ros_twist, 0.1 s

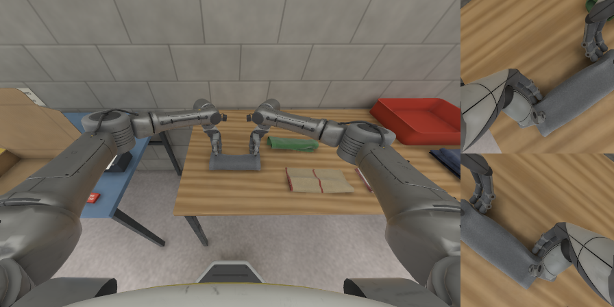R 658 -121 52, -64 8 -76, 76 11 -64, 26, tips 15 29 134, 25 72 135, 6 72 136, -11 72 131. L 662 66 50, -65 -8 -76, -76 12 64, 26, tips 15 -29 134, 25 -72 135, 6 -72 135, -11 -72 131. Base. Head 0 49. Camera 137 0 643, 66 0 -75, 0 -100 0

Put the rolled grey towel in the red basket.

right_twist: {linear: {x: -0.003, y: -0.001, z: 0.068}, angular: {x: 0.06, y: -0.66, z: -0.13}}
right_gripper: {position: 0.026}
right_thumb: {thumb_x: 0.000, thumb_y: 0.000, thumb_z: 0.000}
right_index: {index_x: 0.000, index_y: 0.000, index_z: 0.000}
right_middle: {middle_x: 0.000, middle_y: 0.000, middle_z: 0.000}
right_ring: {ring_x: 0.000, ring_y: 0.000, ring_z: 0.000}
left_twist: {linear: {x: -0.007, y: -0.001, z: 0.066}, angular: {x: 0.05, y: -0.65, z: 0.09}}
left_gripper: {position: 0.026}
left_thumb: {thumb_x: 0.000, thumb_y: 0.000, thumb_z: 0.000}
left_index: {index_x: 0.000, index_y: 0.000, index_z: 0.000}
left_middle: {middle_x: 0.000, middle_y: 0.000, middle_z: 0.000}
left_ring: {ring_x: 0.000, ring_y: 0.000, ring_z: 0.000}
cmd_vel: {linear: {x: 0.000, y: 0.000}, angular: {z: 0.00}}
head: {pan: 0.00, tilt: 0.00}
